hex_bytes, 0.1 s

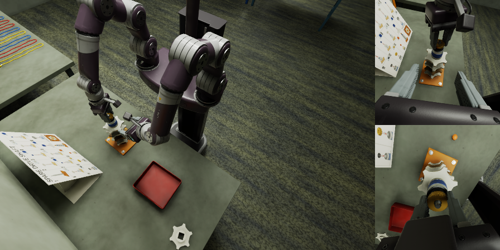R -356 739 489, 0 100 0, 7 0 100, 38. L -224 666 392, -66 58 48, 59 1 81, 71. Base. Camera 1001, 4 85 52, 100 -4 0

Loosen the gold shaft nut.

8017FF7F98027FF562FFF8008008008008008003EA800800800
